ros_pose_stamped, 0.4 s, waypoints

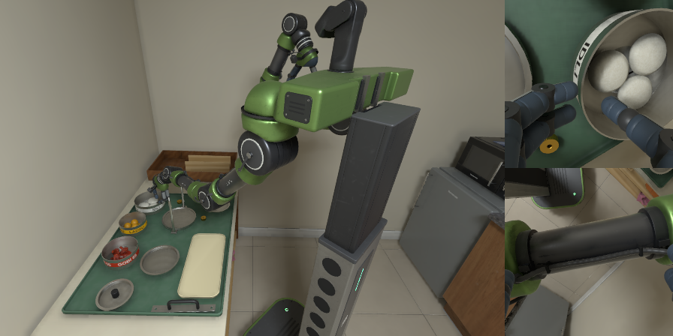R 276 -197 1513, 0 0 -100, 100 0 0, 126, tips 0 -75 146, 12 74 147, -12 74 147. L 804 240 912, 28 8 -96, 93 24 29, 20, tips 0 20 146, 12 -18 146, -12 -18 147. Base. Camera -289 667 1697, 61 -63 -48, -71 -70 3
right_pose: {position: {x: 0.2758, y: -0.1972, z: 1.5133}, orientation: {x: -0.707, y: -0.707, z: 0.001, w: 0.001}}
right_gripper: {position: 0.1261}
right_thumb: {thumb_x: 0.0000, thumb_y: -0.0748, thumb_z: 0.1456}
right_index: {index_x: 0.0115, index_y: 0.0736, index_z: 0.1467}
right_middle: {middle_x: -0.0115, middle_y: 0.0736, middle_z: 0.1467}
left_pose: {position: {x: 0.8043, y: 0.2396, z: 0.9119}, orientation: {x: 0.604, y: 0.783, z: 0.118, w: 0.089}}
left_gripper: {position: 0.0202}
left_thumb: {thumb_x: 0.0000, thumb_y: 0.0195, thumb_z: 0.1457}
left_index: {index_x: 0.0115, index_y: -0.0176, index_z: 0.1464}
left_middle: {middle_x: -0.0115, middle_y: -0.0179, middle_z: 0.1470}
base: {forward: 0.0000, left: 0.0000, turn_left: 0.000}

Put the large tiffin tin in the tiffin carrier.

right_pose: {position: {x: 0.2757, y: -0.1971, z: 1.5134}, orientation: {x: -0.707, y: -0.707, z: 0.001, w: 0.001}}
left_pose: {position: {x: 0.8013, y: 0.2446, z: 0.8764}, orientation: {x: 0.604, y: 0.783, z: 0.118, w: 0.089}}
left_gripper: {position: 0.0201}
left_index: {index_x: 0.0115, index_y: -0.0181, index_z: 0.1472}
left_middle: {middle_x: -0.0115, middle_y: -0.0181, middle_z: 0.1470}
